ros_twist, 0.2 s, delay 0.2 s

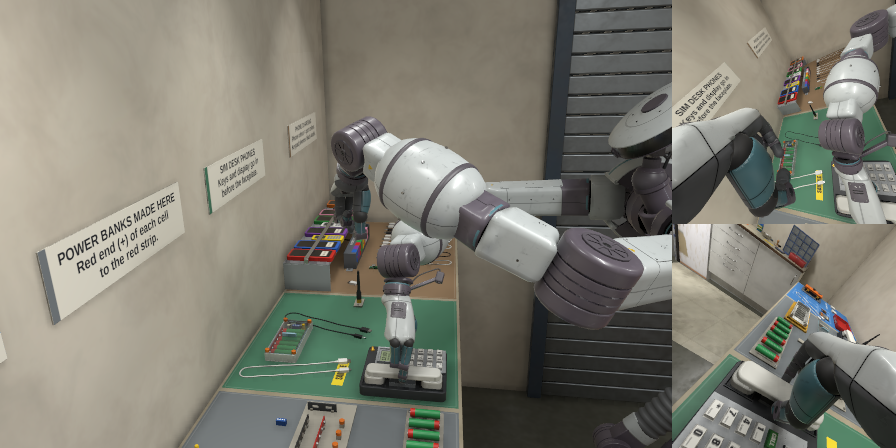R 692 254 63, 1 -1 -100, 0 100 -1, 19, tips 22 31 153, 23 83 155, 8 56 78. L 800 248 383, 0 0 -100, -50 87 0, 10, tips 24 -37 133, 26 -80 136, 9 -55 93. Base. Camera 599 1330 773, 20 -93 -31, -98 -20 -4

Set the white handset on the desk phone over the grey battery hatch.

right_twist: {linear: {x: 0.000, y: 0.000, z: 0.000}, angular: {x: 0.00, y: 0.00, z: 0.00}}
right_gripper: {position: 0.029}
right_thumb: {thumb_x: 0.000, thumb_y: -0.031, thumb_z: 0.000}
right_index: {index_x: -0.005, index_y: 0.046, index_z: 0.001}
right_middle: {middle_x: 0.000, middle_y: -0.005, middle_z: 0.020}
left_twist: {linear: {x: 0.000, y: 0.000, z: 0.000}, angular: {x: 0.00, y: 0.00, z: 0.00}}
left_gripper: {position: 0.010}
left_thumb: {thumb_x: 0.000, thumb_y: 0.000, thumb_z: 0.000}
left_index: {index_x: 0.000, index_y: 0.000, index_z: 0.000}
left_middle: {middle_x: 0.000, middle_y: 0.000, middle_z: 0.000}
cmd_vel: {linear: {x: 0.000, y: 0.000}, angular: {z: 0.00}}
